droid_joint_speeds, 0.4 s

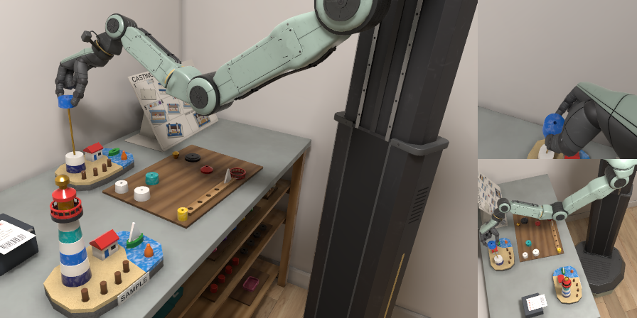R joints 67 47 69 21 -78 9, 487 -660 269, 38 17 -91, 42 -91 0, 27, tips 19 24 149, 20 85 150, 8 54 76, -14 51 67. Torso joints 702. Base. Camera 692 549 634, -51 -74 -43, -84 54 6

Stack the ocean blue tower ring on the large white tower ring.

[0.00, -0.11, -0.17, 0.03, 0.26, -0.11, 0.90, 0.000, 0.000, 0.000, 0.000, 0.000, 0.000, 0.000, 0.000, 0.000, 0.000, 0.000, 0.000, 0.000, 0.000, 0.000, 0.000]
